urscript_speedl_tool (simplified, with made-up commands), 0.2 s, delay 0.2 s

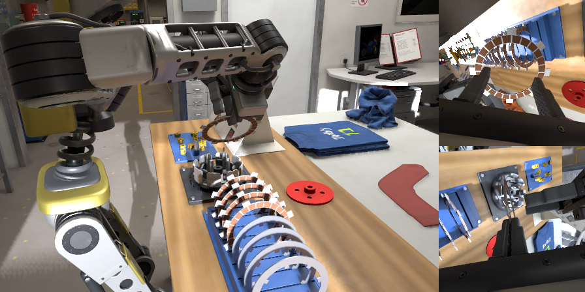R 28 202 670, -17 72 68, -17 -70 70, 2. L 9 222 743, 16 72 -68, 40 58 71, 66. Base. Camera 468, -1 37 93, 100 2 0

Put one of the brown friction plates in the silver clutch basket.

right: speedl(in_tool([0.000, 0.000, 0.000, -0.02, 0.01, 0.01]), a=5)
right: rq_move(255)
left: speedl(in_tool([0.000, -0.002, 0.001, 0.01, -0.04, 0.02]), a=5)
left: rq_move(103)
set_base([0.000, 0.000, 0.00])
